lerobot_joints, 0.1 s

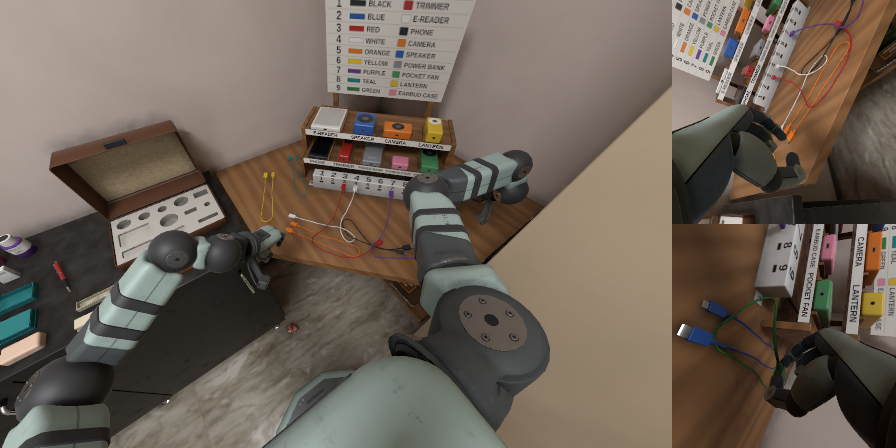R joints 77 33 -91 80 -75 59 -21, 316 -723 887, -1 -56 -83, 100 -1 0, 6, tips 14 25 90, 15 50 92, 6 37 53, -9 36 47. L joints 66 12 117 96 66 33 -98, 483 -100 901, 18 -4 -98, -42 90 -12, 11, tips 14 -22 91, 14 -56 92, 6 -36 62, -9 -34 55. Torso joints 710. Base. Head -35 52. Camera 117 -46 1437, 51 -35 -79, -57 -82 0
{"right_j1.pos": 76.8, "right_j2.pos": 33.0, "right_j3.pos": -91.2, "right_j4.pos": 79.6, "right_j5.pos": -75.5, "right_j6.pos": 58.6, "right_j7.pos": -20.9, "right_grip.pos": 7, "right_thumb_x.pos": 14.4, "right_thumb_y.pos": 25.4, "right_thumb_z.pos": 90.3, "right_index_x.pos": 15.1, "right_index_y.pos": 49.8, "right_index_z.pos": 91.9, "right_middle_x.pos": 5.5, "right_middle_y.pos": 37.3, "right_middle_z.pos": 53.0, "right_ring_x.pos": -8.9, "right_ring_y.pos": 36.4, "right_ring_z.pos": 47.0, "left_j1.pos": 66.2, "left_j2.pos": 12.3, "left_j3.pos": 117.5, "left_j4.pos": 96.1, "left_j5.pos": 65.9, "left_j6.pos": 33.5, "left_j7.pos": -98.3, "left_grip.pos": 14, "left_thumb_x.pos": 14.4, "left_thumb_y.pos": -22.4, "left_thumb_z.pos": 90.6, "left_index_x.pos": 14.4, "left_index_y.pos": -56.1, "left_index_z.pos": 92.0, "left_middle_x.pos": 5.5, "left_middle_y.pos": -36.4, "left_middle_z.pos": 61.9, "left_ring_x.pos": -8.6, "left_ring_y.pos": -33.7, "left_ring_z.pos": 55.2, "t1.pos": 710.1, "forward.pos": 0.0, "left.pos": 0.0, "turn_left.pos": 0.0, "pan.pos": -34.7, "tilt.pos": 51.5}

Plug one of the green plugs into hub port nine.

{"right_j1.pos": 86.5, "right_j2.pos": 34.6, "right_j3.pos": -85.4, "right_j4.pos": 80.7, "right_j5.pos": -72.5, "right_j6.pos": 49.7, "right_j7.pos": -29.5, "right_grip.pos": 0, "right_thumb_x.pos": 14.7, "right_thumb_y.pos": 32.5, "right_thumb_z.pos": 87.4, "right_index_x.pos": 16.5, "right_index_y.pos": 42.0, "right_index_z.pos": 87.3, "right_middle_x.pos": 5.5, "right_middle_y.pos": 37.5, "right_middle_z.pos": 53.2, "right_ring_x.pos": -8.8, "right_ring_y.pos": 35.6, "right_ring_z.pos": 47.6, "left_j1.pos": 66.3, "left_j2.pos": 12.3, "left_j3.pos": 117.5, "left_j4.pos": 96.1, "left_j5.pos": 66.0, "left_j6.pos": 33.5, "left_j7.pos": -98.2, "left_grip.pos": 15, "left_thumb_x.pos": 14.5, "left_thumb_y.pos": -22.1, "left_thumb_z.pos": 90.5, "left_index_x.pos": 14.4, "left_index_y.pos": -56.1, "left_index_z.pos": 92.0, "left_middle_x.pos": 5.5, "left_middle_y.pos": -36.6, "left_middle_z.pos": 61.1, "left_ring_x.pos": -8.6, "left_ring_y.pos": -33.7, "left_ring_z.pos": 55.3, "t1.pos": 709.4, "forward.pos": 0.1, "left.pos": 0.0, "turn_left.pos": 0.0, "pan.pos": -34.6, "tilt.pos": 51.5}
